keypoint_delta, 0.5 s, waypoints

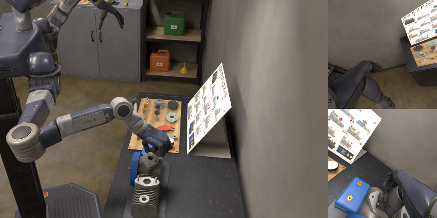R 9 749 849, 5 100 2, 100 -5 -8, 8, tips 17 30 106, 18 64 108, 6 43 74, -10 41 66, -21 39 59. L -259 528 1593, 0 100 0, -95 0 -32, 96, tips 15 12 123, 21 -106 124, 4 -106 125, -13 -107 122, -28 -104 102. Base. Camera 887, 2 55 84, 100 -4 0

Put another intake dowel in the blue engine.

R482507697491501498500502498t500500500i500500500m500500500r500500500l500500500 L500500501500501499500500499 B500500500
